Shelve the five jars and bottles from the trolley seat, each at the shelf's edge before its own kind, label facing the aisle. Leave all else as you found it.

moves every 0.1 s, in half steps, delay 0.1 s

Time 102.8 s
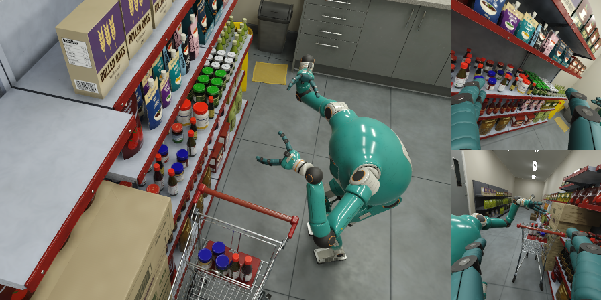C548 R609827647480506402404481519126t500425646i512574647m488574647e631895721 L560825549432508573563457564126t500575645i512426647m488426647e619886473

hold
R500496500 L500496500
R502488501e489492495 L502488501e509482492
R502478501e485484489 L502476501e517466486
R502468501e487474489 L503466499e519456487
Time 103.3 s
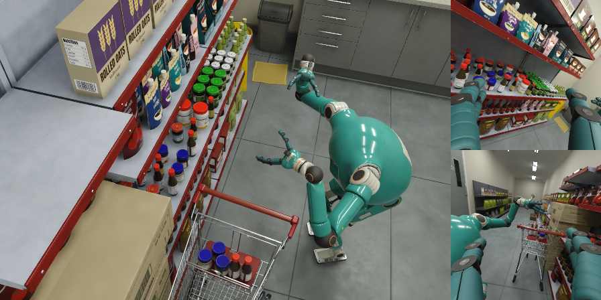C548 R609826647480506402404480519126t500425646i512574647m488574647e630894721 L560824549432508573563456564126t500575645i512426647m488426647e619884473

R502460501e488464492 L502458501499500502500e516450490
R500450500499500502500e487452494 L502450501e513442492
R500444500e487446496 L500444500e511436493
R500450500e491452495 L500448500e510444495
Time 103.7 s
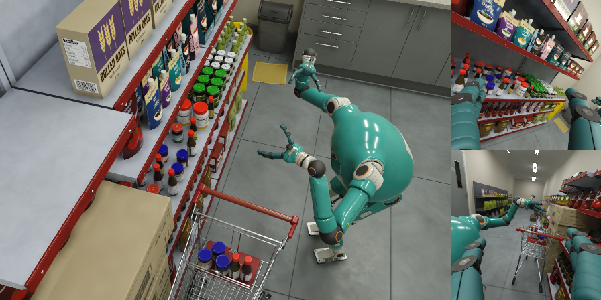C548 R609815647480506402404480519126t500425646i512574647m488574647e627886719 L561813549432507573564457564126t500575645i512426647m488426647e622873470

R502452501e494454494 L502452501e509446497
R502456501e495458494 L502454501e511450497
R502456501e497456495 L501454498e511450497
R500454500e497456495 L501454498e511450497
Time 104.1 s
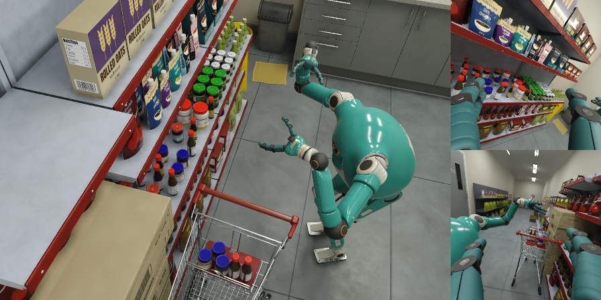C548 R609805647480506402404480519126t500425646i512574647m488574647e626875718 L561802549432507573564457564126t500575645i512426647m488426647e624861469

R500456500e498458493 L502458501500500500500e513452498
R502456501499500502500e500458492 L502454501499500502500e513452498
R502456501e500458492 L502454501e515450498
R502456501e500456492 L502454501e515450498
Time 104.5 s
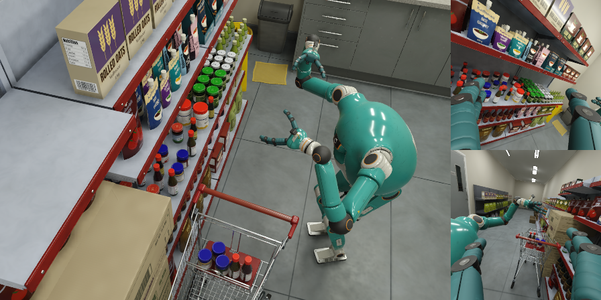C548 R610795647480505402404479519126t500425646i512574647m488574647e625866717 L562792549432507573564458564126t500575645i512426647m488426647e627850469

R502454501e502456492 L502454501e515448500
R502456501e505458491 L502456501e516452501
R502456501e505458489 L503454499e520450502
R502454501e508456488 L501454498499500502500e523448501
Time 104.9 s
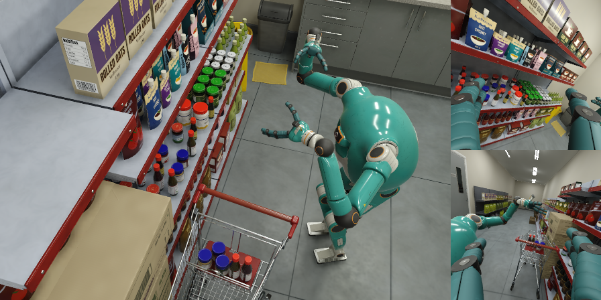C548 R610785647480505402404479518126t500425646i512574647m488574647e626857715 L562783549432507573564458564126t500575645i512426647m488426647e630839469

R502456501e510456488 L500456500e524448503
R500460500e512460487 L500462500e525450506
R497464501500502500500e516464484 L496468499501500498500e527454506
R494472500e520472483 L494478498e531458510
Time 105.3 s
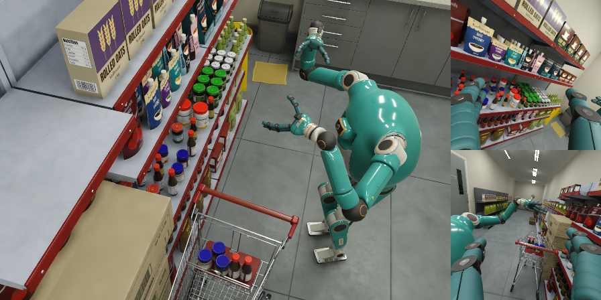C548 R611776647480505402404479518126t500425646i512574647m488574647e628848712 L562773549432506573565459564126t500575645i512426647m488426647e635828470

R492484500501500498500e521482486 L492492500501498496500e527470508
R490498499501500496500e513492492 L490504499501498496500e515484505
R492506500 L490512499499500496500
R496502501501502498500
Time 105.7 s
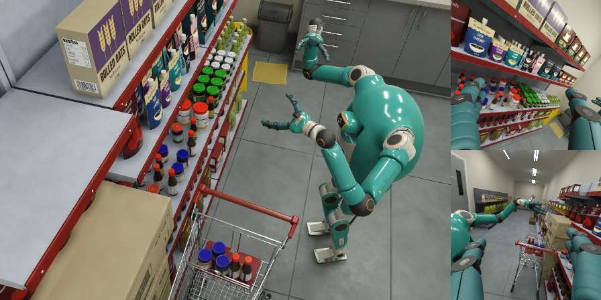C548 R609774647480506402404480518126t500425646i512574647m488574647e631843709 L560773549432507573563456564126t500575645i512426647m488426647e640821471

R502494501
hold
hold
hold
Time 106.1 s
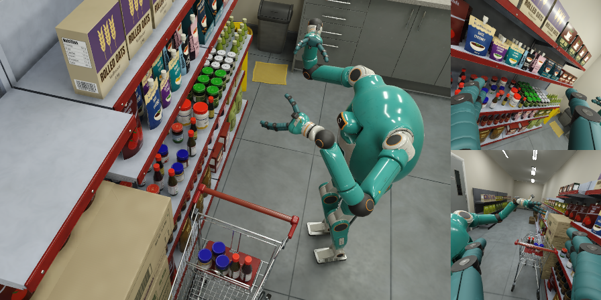C548 R608774647479506402404481519126t500425646i512574647m488574647e631844709 L560773549432508573563456564126t500575645i512426647m488426647e640821471

hold
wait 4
B502499501
B507495502
B514489504
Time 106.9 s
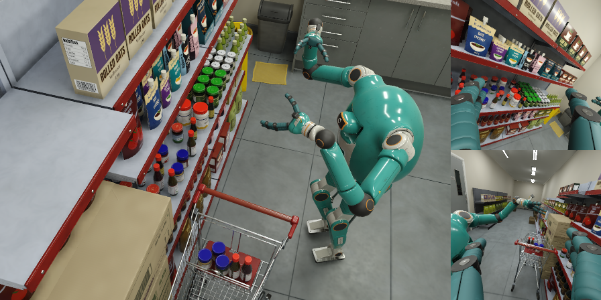C548 R608774647479506402404480519126t500425646i512574647m488574647e631844709 L560772549432508573563457564126t500575645i512426647m488426647e640821471

B521483507
B528478509
B533474511
B538471512
